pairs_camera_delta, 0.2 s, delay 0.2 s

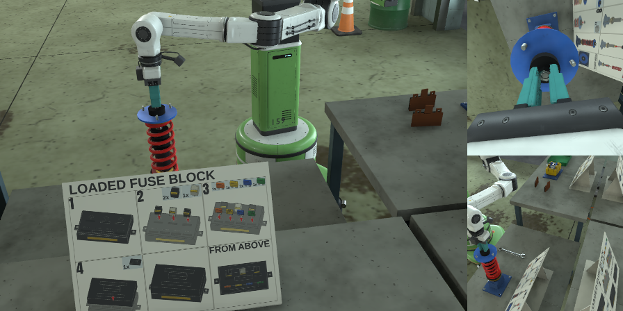R -240 -168 1582, 4 85 52, 14 51 -85, 18. Base. Camera 1079, -4 -85 -53

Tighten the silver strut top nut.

position x=-1 y=+1 z=+1 rotation rx=+0.0 ry=-0.5 rz=-0.4 grip=+15 | base forward=+0 left=+0 turn_left=+0.0
